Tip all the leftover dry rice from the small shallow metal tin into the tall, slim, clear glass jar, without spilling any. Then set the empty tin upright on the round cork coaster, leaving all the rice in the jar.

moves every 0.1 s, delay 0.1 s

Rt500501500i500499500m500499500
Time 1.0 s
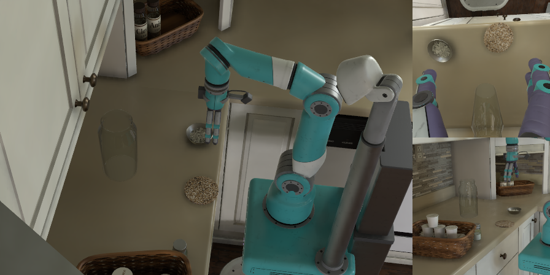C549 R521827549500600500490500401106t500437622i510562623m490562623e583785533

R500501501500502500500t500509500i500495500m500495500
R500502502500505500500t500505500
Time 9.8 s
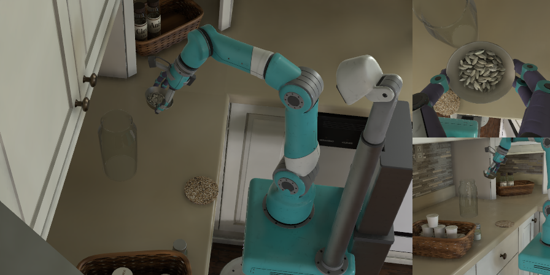C549 R480824566447584497494500600065t500458622i510540623m490536623e569785539

R460485481499490513500
R459493481499491512500
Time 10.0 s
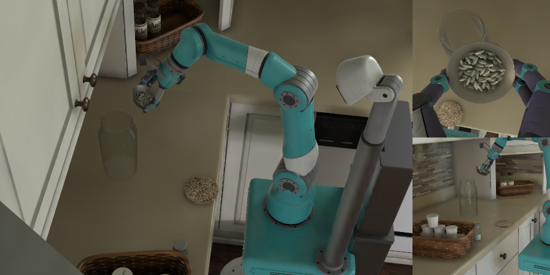C549 R472820562439579492486500599065t500458622i510540623m490536623e565785540

R463500483498492511500
R468505486498494509500
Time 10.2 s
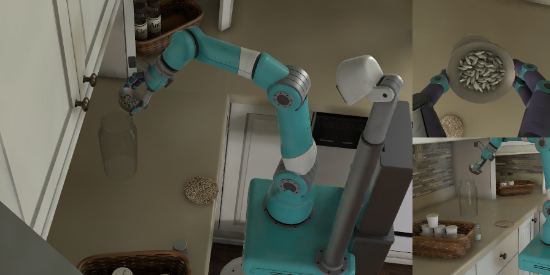C549 R463820557434574487480500598065t500458622i510540623m490536623e561786541

R475508489499496507500
R480508491499497505500
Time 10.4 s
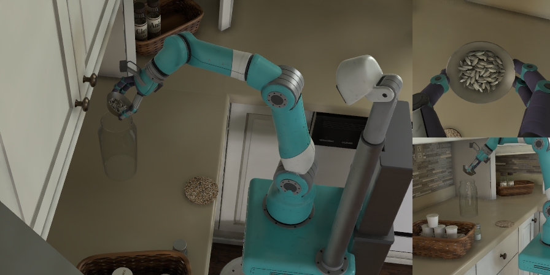C549 R457821554431571484477500597065t500458622i510540623m490536623e558787541

R487506494499498503500
R493504497
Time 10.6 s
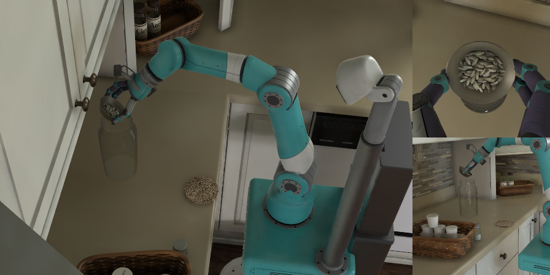C549 R454822553430569482475500597065t500458622i510540623m490536623e556788542

R497502499500499501500
hold
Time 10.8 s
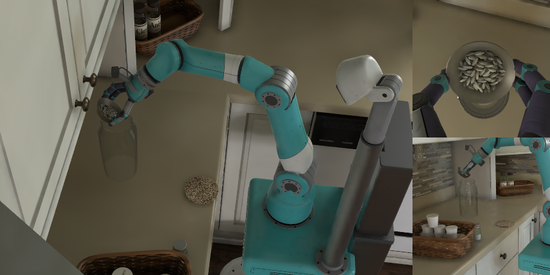C549 R453823552430568481474500597065t500458622i510540623m490536623e556788542

hold
R500500500
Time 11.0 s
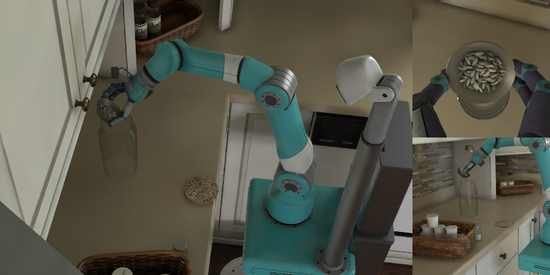C549 R453823552429568481474500597065t500458622i510540623m490536623e556788542

hold
hold
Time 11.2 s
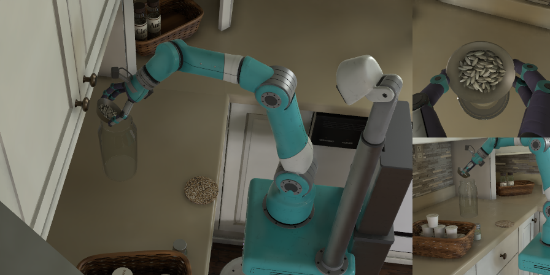C549 R453823552429568481474500597065t500458622i510540623m490536623e556788542

R500500500500500502500
R500500500499500504500
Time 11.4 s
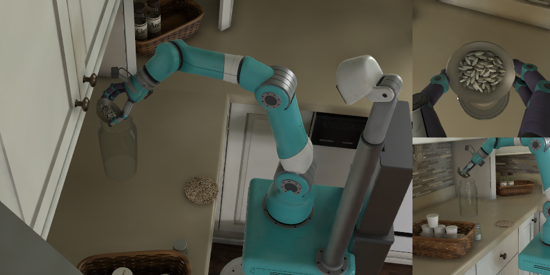C549 R453823552429568481474500597065t500458622i510540623m490536623e556788542

R498500500498501507500
R497502499498501511500
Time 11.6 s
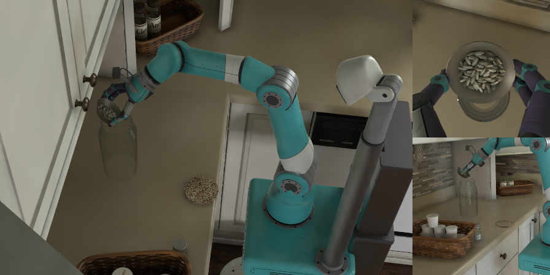C549 R453823552425564480475500597065t500458622i510540623m490536623e557787541

R496503499498500513500
R496502500497500513500
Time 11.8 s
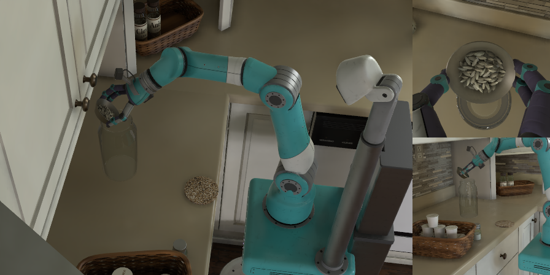C549 R452823552420556479475499597065t500458622i510540623m490536623e559787541

R497502500497501512500t500512500i500492500
R498502500497501512500
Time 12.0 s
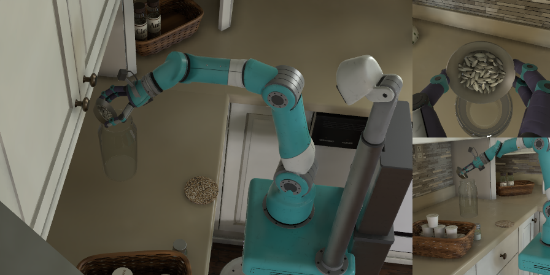C549 R451824552415548478475500597065t500458622i510540623m490536623e560786541

R500501500498500511500
R500500501498500510500
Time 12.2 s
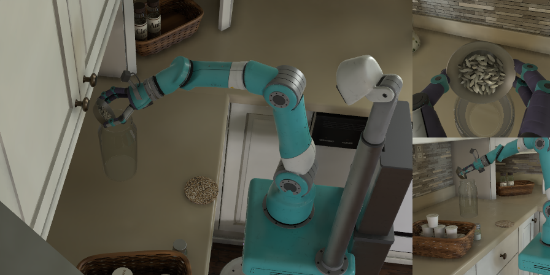C549 R451824552411540478475499597065t500459622i510540623m490536623e561786541

R500499500498500509500
R501499500498500509500
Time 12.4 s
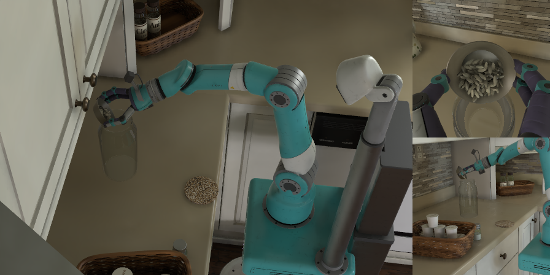C549 R451824552409533477475499597065t500459622i510540623m490536623e561786541

R502499500498500509500
R502500501498500508500
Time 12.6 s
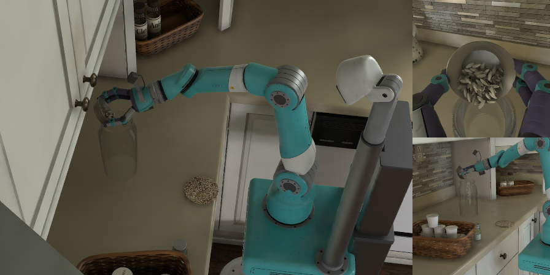C549 R451823552407527477476500597065t500459622i510540623m490536623e561786541

R502500500498500508500
R502499500498500509500
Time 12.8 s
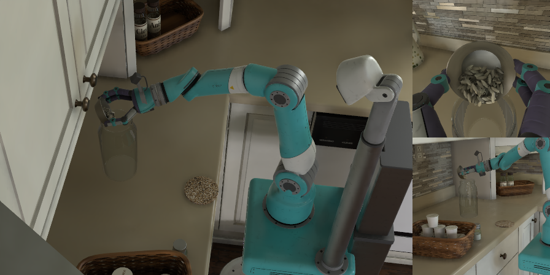C549 R452823552405521476476500597065t500459622i510540623m490536623e561786541

R502499501498500509500
R502499501498500508500
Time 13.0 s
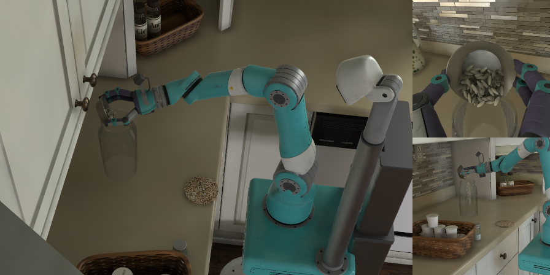C549 R452823552404514476476500597065t500459622i510540623m490536623e561786542

R502500500498500508500
R503500500498500509500
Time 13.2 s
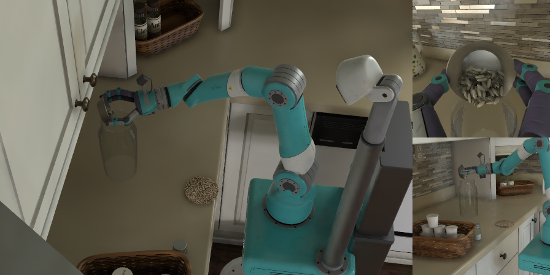C549 R453823552403508476476500597065t500459622i510540623m490536623e560787542

R503500501498500509500
R503500501498500509500
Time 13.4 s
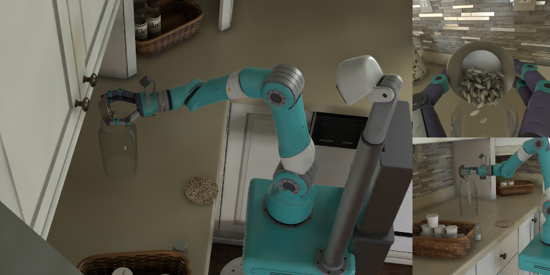C549 R453823552403501476476500597065t500459622i510540623m490536623e559787543

R503500501498499509500
R503500501498499508500
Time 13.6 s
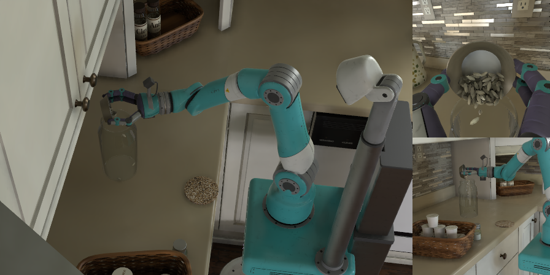C549 R454822552403494475475500597065t500459622i510540623m490536623e557787544

R503501501498500508500
R503500501498500509500
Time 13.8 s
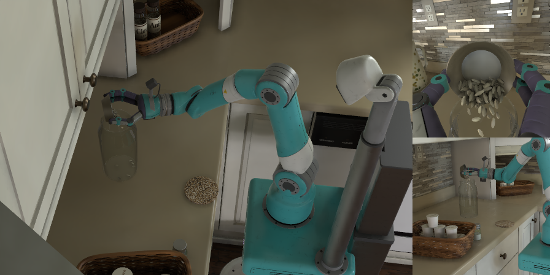C549 R455822553404488476475501597065t500459622i510540623m490536623e556788545

R504501501498500509500
R504501501498500509500
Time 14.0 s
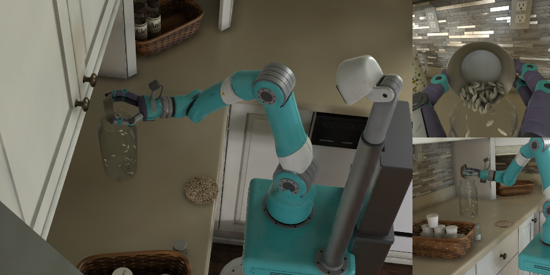C549 R456822553405481476475501597065t500459622i510540623m490536623e554789546

R504500501498500510500
R504501500498500510500
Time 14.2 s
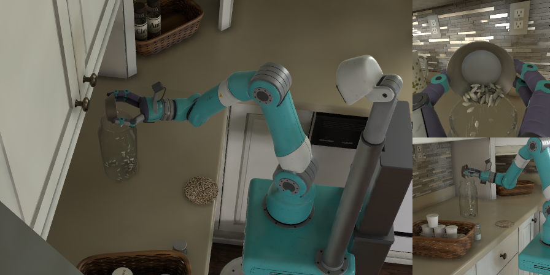C549 R457822553406474477476501597065t500459622i510540623m490536623e551790547

R504501501498500510500
R504501501498500510500
